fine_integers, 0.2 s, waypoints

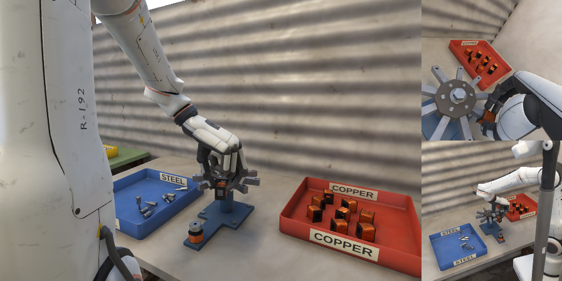R 482 175 147, 0 0 -100, 50 -86 0, 26, tips 22 44 176, 34 91 178, 9 91 178, -14 57 91, -30 56 82. Base. Camera 33 -207 414, 71 66 -24, 67 -74 -3
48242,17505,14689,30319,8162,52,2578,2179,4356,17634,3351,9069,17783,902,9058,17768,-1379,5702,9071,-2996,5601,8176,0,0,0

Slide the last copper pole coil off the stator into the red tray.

47783,17216,14716,30317,8161,48,1078,2261,5449,17377,3259,8489,17635,854,8418,17581,-1379,5700,8691,-2898,5697,7793,7,6,-2
